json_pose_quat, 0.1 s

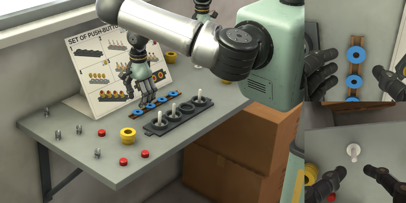R 621 -371 103, -4 0 -100, -100 0 4, 24, tips 0 -22 145, 23 100 132, 0 20 147, -23 102 129. L 526 100 69, -3 0 -100, 100 0 -3, 50, tips 0 34 145, 23 -33 146, 0 -34 147, -23 -33 146. Base. Camera -557 1239 942, 58 -65 -49, -73 -68 3
{"right": {"position": [0.621, -0.371, 0.103], "rotation": [0.011, 0.707, -0.707, -0.014], "gripper": 0.024, "thumb": [0.000, -0.022, 0.145], "index": [0.023, 0.100, 0.132], "middle": [0.000, 0.020, 0.147], "ring": [-0.023, 0.102, 0.129]}, "left": {"position": [0.526, 0.100, 0.069], "rotation": [0.009, -0.706, -0.708, 0.011], "gripper": 0.050, "thumb": [0.000, 0.034, 0.145], "index": [0.023, -0.033, 0.146], "middle": [0.000, -0.034, 0.147], "ring": [-0.023, -0.033, 0.146]}, "base": [0.000, 0.000, 0.000]}

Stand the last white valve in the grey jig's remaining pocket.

{"right": {"position": [0.620, -0.371, 0.092], "index": [0.023, 0.103, 0.129], "ring": [-0.023, 0.103, 0.129]}, "left": {"thumb": [0.000, 0.035, 0.145], "index": [0.023, -0.032, 0.147], "ring": [-0.023, -0.032, 0.147]}}
